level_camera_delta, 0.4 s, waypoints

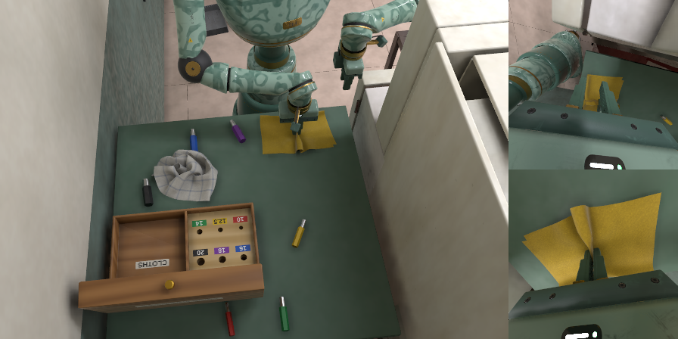R 105 1204 829, 0 100 -1, -100 0 -6, 4. L 244 1066 904, 1 100 1, 9 1 -100, 26. Base. Camera 2086, -2 87 50, 100 2 0

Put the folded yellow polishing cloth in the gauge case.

R491374490497504498501 L500500500 B500500500
